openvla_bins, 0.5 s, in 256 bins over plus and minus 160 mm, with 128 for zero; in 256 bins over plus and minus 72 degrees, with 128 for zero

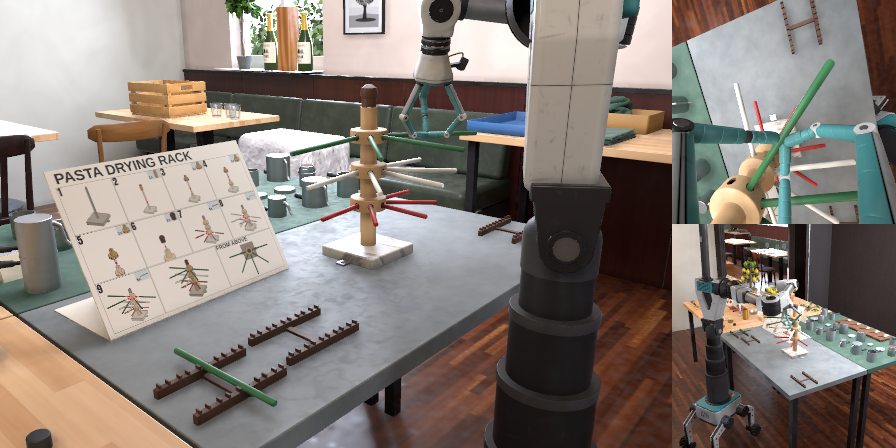R 199 -170 1313, -1 88 48, 5 48 -87, 4, tips 0 -13 166, 4 4 167, -4 4 167. Base. Camera 470, -1 -96 -29

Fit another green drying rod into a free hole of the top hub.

126 128 128 128 128 128 0 128 128 128 128 128 129 128 128 128 128 128 128
